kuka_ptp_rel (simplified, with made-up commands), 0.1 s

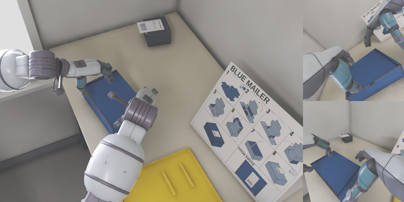R joints 38 24 -22 97 53 -72 18, 706 -78 128, -17 46 -87, 95 31 -2, 119, tips 21 -27 144, 30 142 147, 6 142 148. L joints 36 29 -40 118 4 -78 41, 665 81 140, 25 3 -97, -96 10 -25, 74, tips 21 -10 154, 30 -105 155, 6 -104 155. Torso joints 553. Base. Camera 290 -752 1141, 38 51 -77, 80 -60 0

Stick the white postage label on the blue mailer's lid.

R: PTP_REL {A1 2.08, A2 -0.12, A3 -2.05, A4 -0.50, A5 -1.35, A6 -1.79, A7 -1.17}
R: SET_thumb({thumb_x 0.1, thumb_y 0.9, thumb_z 0.6})
R: SET_index({index_x 0.0, index_y -3.6, index_z 1.8})
R: SET_middle({middle_x 0.0, middle_y -3.9, middle_z 1.3})
L: PTP_REL {A1 0.17, A2 1.20, A3 0.41, A4 -1.70, A5 -0.79, A6 4.26, A7 -0.42}
L: GRIP(57.6)
L: SET_thumb({thumb_x 0.0, thumb_y -2.5, thumb_z 0.0})
L: SET_index({index_x 0.0, index_y 3.2, index_z 0.0})
L: SET_middle({middle_x 0.0, middle_y 3.4, middle_z 0.0})
